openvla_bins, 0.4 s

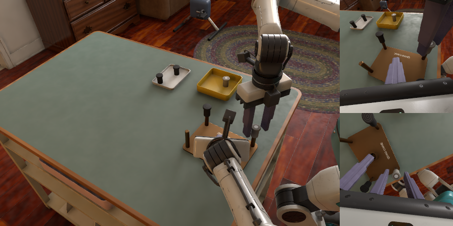R 243 44 815, 7 72 69, 93 -30 22, 48. L 146 77 838, 16 -6 99, 99 6 -15, 0. Base. Camera 689, -7 -72 -69

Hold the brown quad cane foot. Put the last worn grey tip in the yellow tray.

128 129 129 128 128 128 16 129 138 137 129 128 128 0 128 128 128
